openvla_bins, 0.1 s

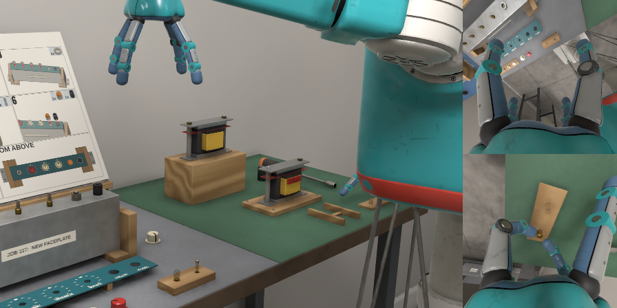R 336 92 1501, -3 97 25, -29 -25 92, 17, tips 0 -15 112, 96 0 108, 0 15 111, -96 0 108. L -112 -120 973, -3 97 25, 49 -21 85, 126, tips 0 73 123, 73 0 123, 0 -73 123, -73 0 123. Base. Camera 1324, 3 -97 -25

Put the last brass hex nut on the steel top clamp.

128 128 128 128 128 128 35 128 128 128 128 128 128 128 128 128 128 128 128 128 128 128 128 128 128 255 128 128 128 128 128 128 128 128 128 128 128 128 128 128 128
